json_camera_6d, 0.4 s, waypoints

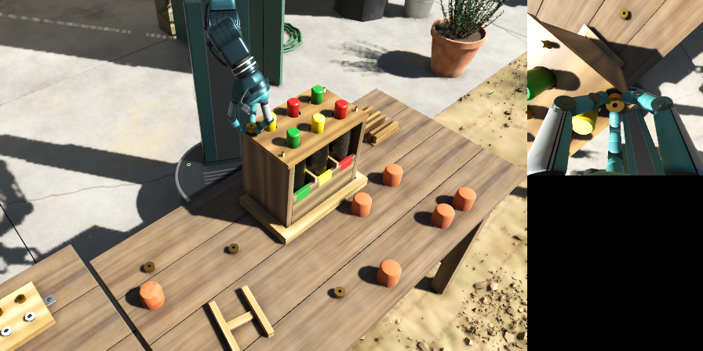R -32 -128 1157, 0 70 72, -81 -42 41, 26, tips 0 -21 151, 18 10 151, -19 11 151. Base. Camera 1037, 0 -70 -72
{"arm": {"position": [-0.032, -0.128, 1.157], "rotation": [-0.583, 0.580, -0.569, -0.812, -0.418, 0.406], "gripper": 0.026, "thumb": [0.000, -0.021, 0.151], "index": [0.018, 0.010, 0.151], "middle": [-0.019, 0.011, 0.151]}, "base": [0.000, 0.000, 0.000]}

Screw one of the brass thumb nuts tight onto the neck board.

{"arm": {"position": [-0.032, -0.127, 1.156], "rotation": [-0.404, 0.656, -0.638, -0.915, -0.287, 0.284], "gripper": 0.007, "thumb": [0.000, -0.014, 0.148], "index": [0.007, 0.004, 0.147], "middle": [-0.009, 0.005, 0.147]}, "base": [0.000, 0.000, 0.000]}
